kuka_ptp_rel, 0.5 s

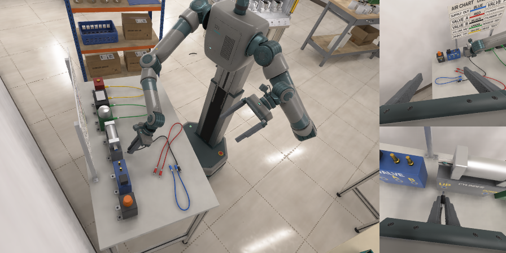R joints 62 0 -88 59 -147 76 91, 755 16 54, 47 -20 -86, -38 -93 1, 13. L joints 3 57 28 144 -109 85 12, 495 385 426, 76 -27 -60, -40 -91 -11, 128. Torso joints 899. Base. Camera 1140 616 1153, -53 -36 -76, -70 69 16

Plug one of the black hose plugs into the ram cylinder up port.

R: PTP_REL {A1 0.33, A2 -0.43, A3 0.26, A4 -2.94, A5 0.20, A6 -2.10, A7 -1.48}
R: GRIP(6.4)
L: PTP_REL {A1 0.08, A2 0.04, A3 -0.16, A4 -0.06, A5 -0.06, A6 -0.04, A7 0.03}
